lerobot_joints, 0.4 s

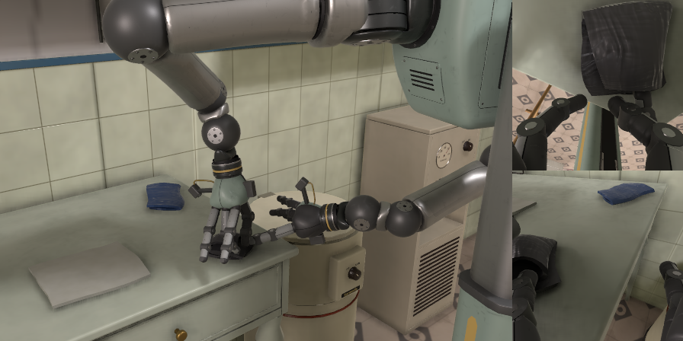R joints 14 -2 -97 79 44 -20 107, 337 298 873, 66 68 -31, 72 -69 3, 126, tips 0 -75 145, 23 102 130, 0 74 147, -23 103 129. L joints 76 86 -112 125 -65 -10 -103, 251 388 890, -17 -10 -98, 67 -74 -4, 22, tips 0 20 145, 23 -103 129, 0 -19 147, -23 -102 129. Torso joints 846. Camera -634 701 1393, 87 -34 -34, -37 -93 0
{"right_j1.pos": 13.6, "right_j2.pos": -1.5, "right_j3.pos": -97.1, "right_j4.pos": 79.3, "right_j5.pos": 44.1, "right_j6.pos": -20.5, "right_j7.pos": 106.7, "right_grip.pos": 100, "right_thumb_x.pos": 0.0, "right_thumb_y.pos": -75.4, "right_thumb_z.pos": 144.9, "right_index_x.pos": 23.0, "right_index_y.pos": 101.7, "right_index_z.pos": 130.1, "right_middle_x.pos": 0.0, "right_middle_y.pos": 74.0, "right_middle_z.pos": 147.0, "right_ring_x.pos": -23.0, "right_ring_y.pos": 102.6, "right_ring_z.pos": 129.2, "left_j1.pos": 75.9, "left_j2.pos": 85.8, "left_j3.pos": -112.1, "left_j4.pos": 125.0, "left_j5.pos": -64.6, "left_j6.pos": -10.3, "left_j7.pos": -102.8, "left_grip.pos": 17, "left_thumb_x.pos": 0.0, "left_thumb_y.pos": 20.3, "left_thumb_z.pos": 144.8, "left_index_x.pos": 23.0, "left_index_y.pos": -102.6, "left_index_z.pos": 128.8, "left_middle_x.pos": 0.0, "left_middle_y.pos": -18.9, "left_middle_z.pos": 146.5, "left_ring_x.pos": -23.0, "left_ring_y.pos": -102.3, "left_ring_z.pos": 129.4, "t1.pos": 846.0}

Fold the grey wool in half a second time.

{"right_j1.pos": 13.7, "right_j2.pos": -1.5, "right_j3.pos": -97.2, "right_j4.pos": 79.3, "right_j5.pos": 44.2, "right_j6.pos": -20.5, "right_j7.pos": 106.4, "right_grip.pos": 100, "right_thumb_x.pos": 0.0, "right_thumb_y.pos": -74.9, "right_thumb_z.pos": 145.1, "right_index_x.pos": 23.0, "right_index_y.pos": 104.1, "right_index_z.pos": 127.4, "right_middle_x.pos": 0.0, "right_middle_y.pos": 74.3, "right_middle_z.pos": 147.2, "right_ring_x.pos": -23.0, "right_ring_y.pos": 102.2, "right_ring_z.pos": 129.1, "left_j1.pos": 76.6, "left_j2.pos": 86.7, "left_j3.pos": -111.2, "left_j4.pos": 125.4, "left_j5.pos": -66.0, "left_j6.pos": -9.6, "left_j7.pos": -102.9, "left_grip.pos": 17, "left_thumb_x.pos": 0.0, "left_thumb_y.pos": 20.6, "left_thumb_z.pos": 144.9, "left_index_x.pos": 23.0, "left_index_y.pos": -102.6, "left_index_z.pos": 128.7, "left_middle_x.pos": 0.0, "left_middle_y.pos": -19.3, "left_middle_z.pos": 146.6, "left_ring_x.pos": -23.0, "left_ring_y.pos": -103.0, "left_ring_z.pos": 129.4, "t1.pos": 846.0}
